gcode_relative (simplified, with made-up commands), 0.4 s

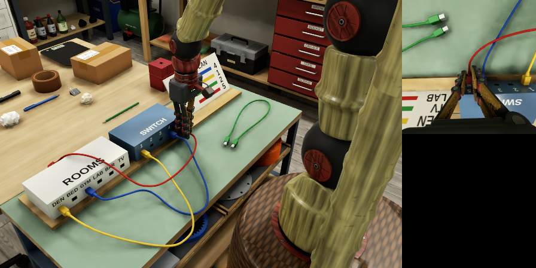R 504 -158 44, 4 -1 -100, 1 100 -1, 13. Base. Camera -49 496 670, 48 -64 -60, -79 -61 0

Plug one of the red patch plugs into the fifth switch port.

G91 G1 X0.9 Y-0.8 Z3.1 A0.0 B4.0 C1.0 S0.0
